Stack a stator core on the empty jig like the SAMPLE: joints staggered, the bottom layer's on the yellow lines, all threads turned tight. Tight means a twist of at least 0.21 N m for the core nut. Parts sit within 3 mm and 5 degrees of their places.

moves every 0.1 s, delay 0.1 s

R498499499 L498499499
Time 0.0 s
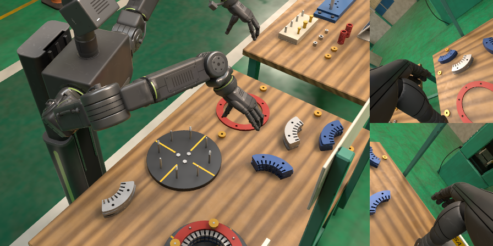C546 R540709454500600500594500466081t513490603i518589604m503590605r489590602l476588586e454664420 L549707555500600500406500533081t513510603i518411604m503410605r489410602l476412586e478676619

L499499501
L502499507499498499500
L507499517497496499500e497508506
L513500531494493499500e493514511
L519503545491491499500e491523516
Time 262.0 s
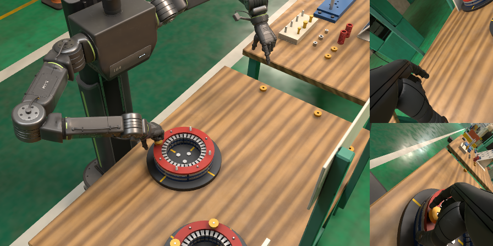C546 R471773487500600500557500582030t513512604i514572606m506537562r492534555l482533550e388714457 L570734561500600500456500590061t513511603i512411603m505463562r491466555l482467550e539709651

R509499474i499491500
R499499479i500487500
R487500492i501487500
R480500506i500496500
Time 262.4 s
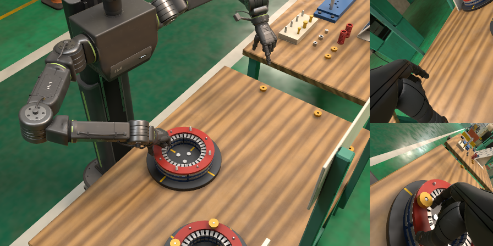C546 R475773480500600500557500582028t513512604i513568605m506537562r492534555l482533550e392715456 L570734561500600500456500590061t513511603i512411603m505463562r491466555l482467550e539710651

R478500519i500501500
R481500526i500504500
R489500527i501509501
R499500522i500513501
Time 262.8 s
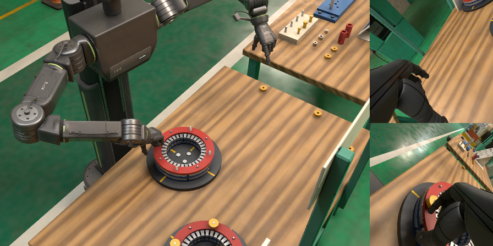C546 R469772483500600500557500582023t513512604i513557604m506537562r492534555l482533550e386715457 L570734561500600500456500590061t513511603i512411603m505463562r491466555l482467550e539710651

R511500509i500513501
R519500495
R520500482i499500500e519498497
R517500475i499496500
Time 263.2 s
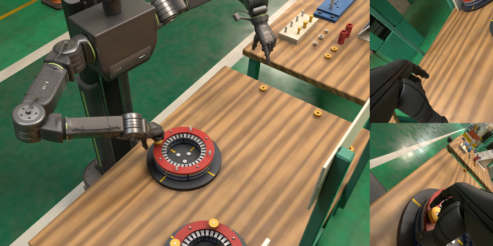C546 R470773488500600500557500582029t513512604i513570605m506537562r492534555l482533550e388715457 L570734561500600500456500590061t513511603i512411603m505463562r491466555l482467550e539710651

R509500474i499491500
R498501479i499487500
R487500492i500487500
R480499506i500496500
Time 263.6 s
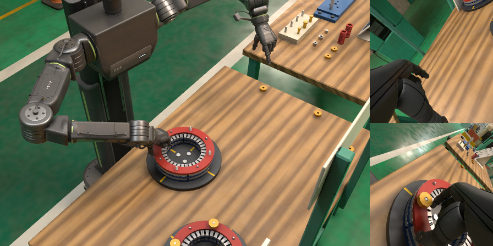C546 R475773480500600500557500582028t513512604i513569605m506537562r492534555l482533550e392715456 L570734561500600500456500590061t513511603i512411603m505463562r491466555l482467550e539709651

R478499519i500501500
R481499526i501504500
R489500527i501508501
R499501522i500512501
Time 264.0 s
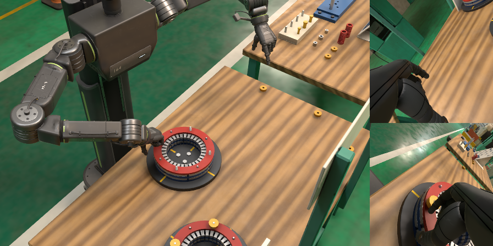C546 R469773483500600500557500582023t513512604i513557604m506537562r492534555l482533550e386715457 L570734561500600500456500590061t513511603i512411603m505463562r491466555l482467550e539709651

R511501509i500512501
R518501497i500506500e519497496
R515500492i499500500e516498498
Ri499496500
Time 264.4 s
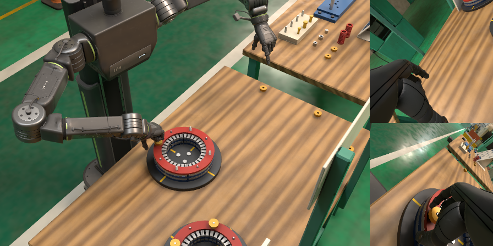C546 R471773487500600500557500582030t513512604i514571605m506537562r492534555l482533550e388715457 L570734561500600500456500590061t513511603i512411603m505463562r491466555l482467550e539709651

Ri498493500
Ri498491500
Ri499489500
Ri499488500
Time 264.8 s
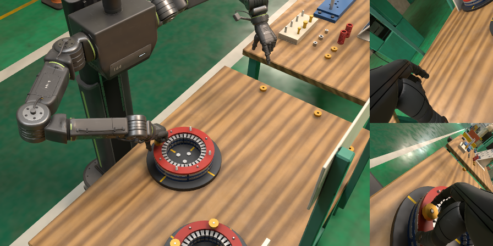C546 R473773486500600500557500582031t513512604i513574605m506537562r492534555l482533550e390715456 L570734561500600500456500590061t513511603i512411603m505463562r491466555l482467550e538708652

Ri500486499
Ri500485499
Ri500485499
Ri501484499
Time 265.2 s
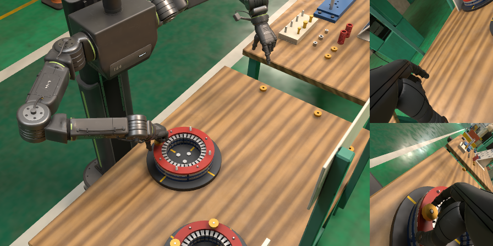C546 R474773486500600500557500582031t513512604i512573605m506537562r492534555l482533550e391715456 L570734561500600499456500590061t513511603i512411603m505463562r491466555l482467550e539708651

Ri501483499
Ri501482498
Ri501481498
R500499493i502480498
R504499484i502479498
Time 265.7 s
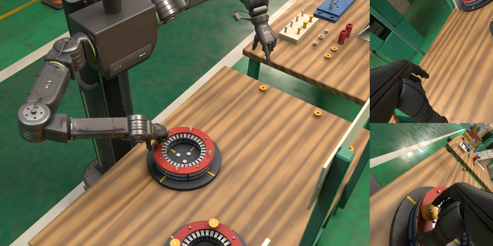C546 R474773486500600500557500582030t513512604i512572605m506537562r492534555l482533550e391715456 L570734561500600499456501590061t513511603i512411603m505463562r491466555l482467550e539708651

R506500477
R501500475i502477497
R492500483i503479497
R483499497i501495499
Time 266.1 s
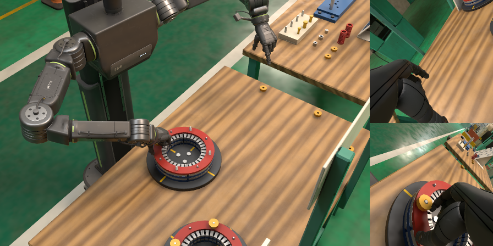C546 R476773481500600500557500582023t513512604i513557604m506537562r492534555l482533550e392715456 L571734561500600500456500590061t513511603i512411603m505463562r491466555l482467550e539708651

R479499511i499511502
R479499522i499515502
R484500526i499512501
R493500524i500511501
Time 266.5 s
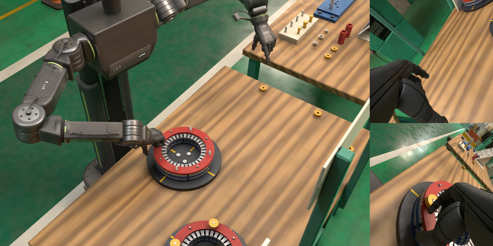C546 R471773481500600500557500582022t513512604i513557604m506537562r492534555l482533550e386715457 L570734561500600500456501590061t513511603i512411603m505463562r491466555l482467550e538708651

R503501517i500513501e506497498
R514501504i499513501
R519500493i499504500
R519499484i499500500
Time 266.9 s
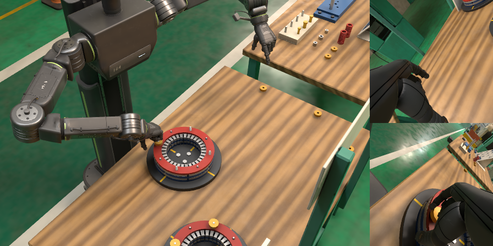C546 R469773488500600500557500582028t513512604i513567605m506537562r492534555l482533550e387715457 L570734561500600500456500590061t513511603i512411603m505463562r491466555l482467550e539709651

R515499480i499495500
R508500479i499491500
R501500481i499488500
R493500486i500488500
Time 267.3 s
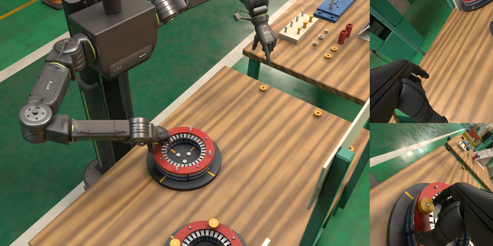C546 R475773483500600500557500582032t513512604i512575605m506537562r492534555l482533550e392715456 L570734561500600500456500590061t513511603i512411603m505463562r491466555l482467550e539709651

R487499494
R484499502i501501500
R483500509
R484500515
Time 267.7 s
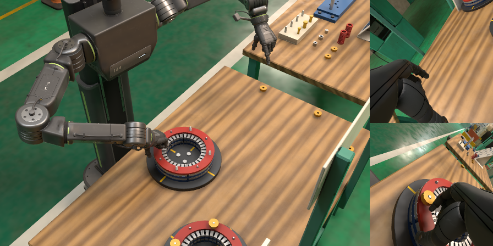C546 R473773479500600500557500582026t513512604i512563605m506537562r492534555l482533550e389715456 L570734561500600500456500590061t513511603i512411603m505463562r491466555l482467550e539709651

R485501521i501505501
R490501523i501509501
R497501521i500511501e501496499
R506500515i500512501e509497498
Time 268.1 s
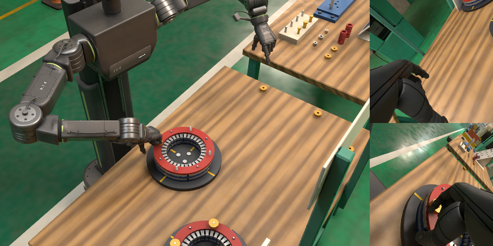C546 R468773484500600500557500582024t513512604i513560605m506537562r492534555l482533550e385716457 L570734561500600500456500590061t513511603i512411603m505463562r491466555l482467550e539709651

R512500507i499508500
R515500499i500499500
R515500492i500496500
R514499485i500495500
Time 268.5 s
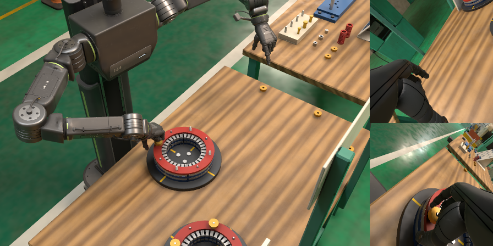C546 R471773488500600500557500582030t513512604i513572605m506537562r492534555l482533550e388715457 L570734561500600500456500590061t513511603i512411603m505463562r491466555l482467550e539709651

R512499480i499494500
R507500478i498491500
R500500479i498487500
R492500485i500488499
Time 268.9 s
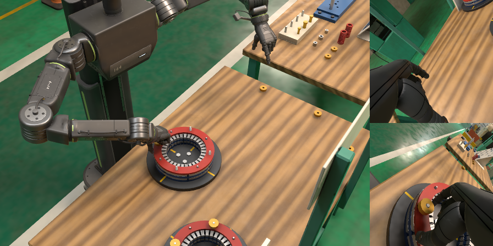C546 R476773483500600500557500582031t513512604i512573605m506537562r492534555l482533550e392716456 L570734561500600499456501590061t513511603i512411603m505463562r491466555l482467550e539709651

R487500494i501495499
R484499503i500502500
R483500510i500504501
R484500515i500504501
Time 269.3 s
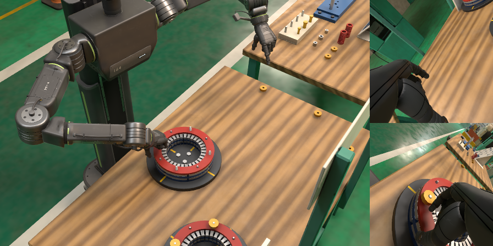C546 R473773479500600500557500582026t513512604i513563605m506537562r492534555l482533550e389716456 L570734561500600500456500590061t513511603i512411603m505463562r491466555l482467550e539709651

R485501521i501506501e491498502
R489501524i501509501e497498501
R497500522i501512501e502496499
R506500516i500513500
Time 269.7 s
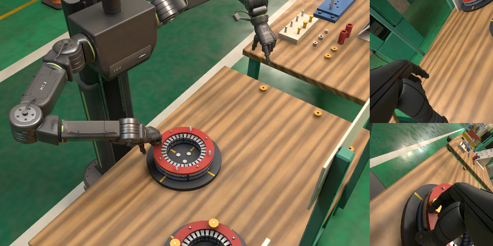C546 R468773484500600500557500582024t513512604i513559605m506537562r492534555l482533550e385715457 L570734561500600500456500590061t513511603i512411603m505463562r491466555l482467550e538709651

R512500507
R515500498i499500500
R515500496i499496500
R513500501i499495500
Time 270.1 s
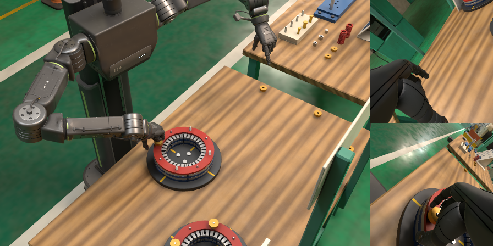C546 R471773488500600500557500582030t513512604i513572605m506537562r492534555l482533550e388715457 L570734561500600500456500590061t513511603i512411603m505463562r491466555l482467550e539709651

R511500507500495499500i499493500
R507501509500483500500i500493500
R504500507500469500500i500495500
R501500504500460500500i500499500
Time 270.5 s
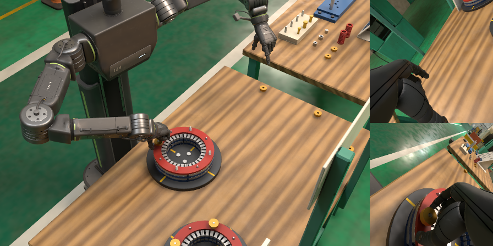C546 R475773488500600500555500584028t513512604i512567605m506537562r492534555l482533550e394715456 L570734561500600500456501590061t513511603i512411603m505463562r491466555l482467550e539709651

R500499502500462499500i500502500e532502500
R499499501500474500500
R499499501
R499499500500495500500
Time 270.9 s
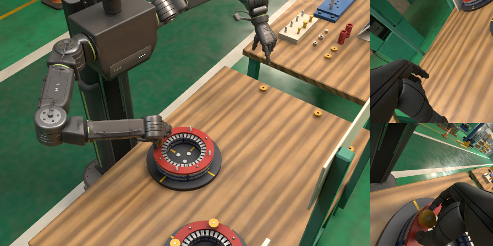C546 R476774489500600500518500598027t513512604i513566605m506537562r492534555l482533550e403717456 L570734561500600500456500590061t513511603i512411603m505463562r491466555l482467550e539709651

hold
hold
hold
R499500501
hold
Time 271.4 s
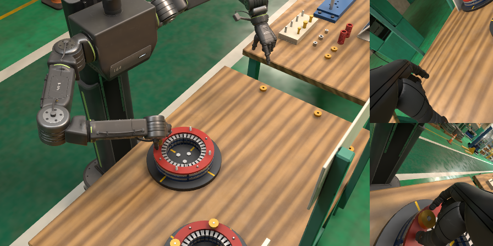C546 R476774490500600500510500599027t513512604i513567605m506537562r492534555l482533550e404717456 L570734561500600500456500590061t513511603i512411603m505463562r491466555l482467550e539709651

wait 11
Rt500503500i500497500
R499499500500502500500t500505500i500495500
Ri500495500
R498500500500502500500t500504500i500495500
R498500500t500504500i500495500
